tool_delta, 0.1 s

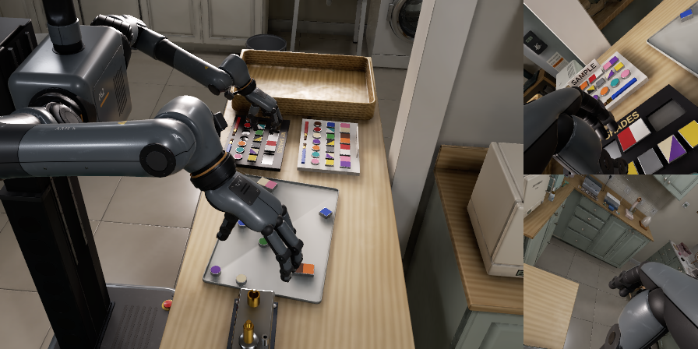R 6 583 540, 0 100 0, 91 0 -41, 96, tips 17 -13 122, 29 106 123, 6 107 125, -18 107 121. L 27 957 1407, -1 100 0, -99 -1 14, 36, tips 16 -20 124, 26 -73 125, 6 -73 125, -13 -40 66. Base. Camera 1033, 1 63 77, 100 -2 0

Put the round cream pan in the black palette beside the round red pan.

R500500500t500500500 L555468500501500499501t500500500i500500500m500499500r500500500 B500500500
